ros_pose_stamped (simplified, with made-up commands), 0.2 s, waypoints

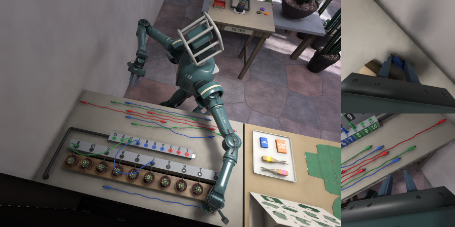R 432 -145 919, 53 36 -76, 57 -82 1, 30. L 340 775 814, 3 21 -98, 99 -13 0, 35. Base. Camera 597 669 1919, -26 -42 -87, -90 44 6
right_pose: {position: {x: 0.4324, y: -0.1448, z: 0.9187}, orientation: {x: -0.896, y: -0.282, z: -0.329, w: 0.100}}
right_gripper: {position: 0.0304}
left_pose: {position: {x: 0.3399, y: 0.7755, z: 0.8139}, orientation: {x: -0.746, y: -0.657, z: -0.082, w: 0.071}}
left_gripper: {position: 0.0346}
base: {forward: 0.0000, left: 0.0000, turn_left: 0.000}

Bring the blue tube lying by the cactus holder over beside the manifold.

right_pose: {position: {x: 0.4327, y: -0.1446, z: 0.9186}, orientation: {x: -0.896, y: -0.282, z: -0.329, w: 0.100}}
left_pose: {position: {x: 0.3430, y: 0.7749, z: 0.8129}, orientation: {x: -0.746, y: -0.657, z: -0.082, w: 0.069}}
left_gripper: {position: 0.0011}
base: {forward: 0.0002, left: 0.0001, turn_left: 0.000}
